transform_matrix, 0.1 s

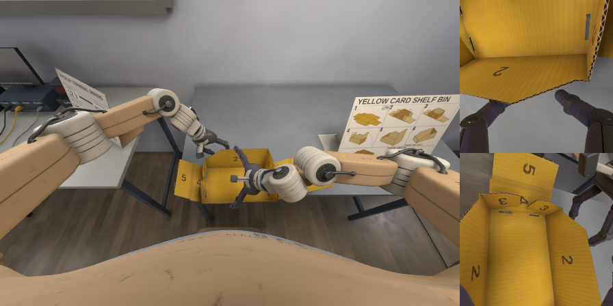R 320 -7 919, 40 54 -74, 90 -9 42, 126, tips 0 -101 127, 0 101 129. L 457 46 876, 9 -42 -90, 5 91 -41, 50, tips 0 33 146, 0 -33 147. Base. Head 0 57. Camera 88 0 1435, 54 0 -84, 0 -100 0
right matrix: -0.161 0.902 0.401 0.320 0.839 -0.089 0.537 -0.007 0.520 0.422 -0.743 0.919; gripper: 0.126; thumb: 0.000 -0.101 0.127; index: 0.000 0.101 0.129
left matrix: -0.994 0.054 0.090 0.457 0.011 0.908 -0.418 0.046 -0.104 -0.415 -0.904 0.876; gripper: 0.050; thumb: 0.000 0.033 0.146; index: 0.000 -0.033 0.147
base: 0.000 0.000 0.000
head: -0.001 0.995

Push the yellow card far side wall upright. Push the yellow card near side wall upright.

right matrix: -0.161 0.902 0.400 0.335 0.840 -0.087 0.536 -0.007 0.518 0.422 -0.744 0.923
left matrix: -0.995 0.056 0.085 0.442 0.015 0.907 -0.421 0.046 -0.101 -0.417 -0.903 0.880
